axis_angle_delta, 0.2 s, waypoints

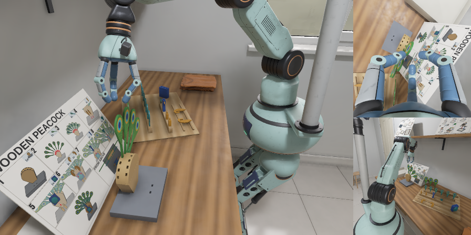R 520 415 341, 4 35 -94, 100 0 4, 32, tips 0 -24 147, 21 12 147, -20 12 147. Base. Camera 315 908 595, 8 -85 -52, -99 -10 2

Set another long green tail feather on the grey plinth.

position: 0.0 0.0 0.0; gripper: 3.2; index: 0.0 0.0 0.0; middle: 0.0 0.0 0.0
base: 0.0 0.5 0.0
